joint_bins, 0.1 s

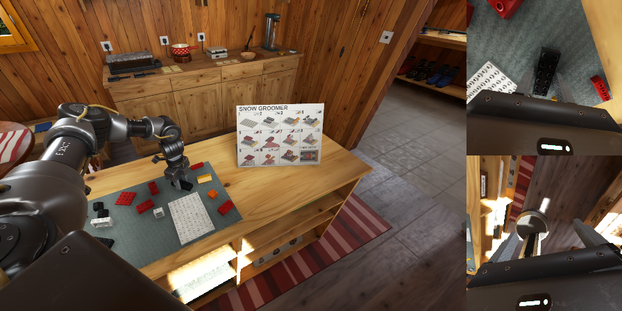R joints 136 41 -120 116 -78 31 159, 460 -305 381, 0 0 -100, 0 -100 0, 110. L joints 81 55 -111 78 -61 1 30, 504 502 29, 0 -1 -100, 99 12 0, 41. Torso joints 788. Base. Head 28 42. Camera 124 39 691, 66 35 -67, 47 -88 0

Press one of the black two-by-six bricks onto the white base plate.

128 128 128 128 128 128 128 255 128 128 128 128 128 128 128 94 128 128 128 128 128 128
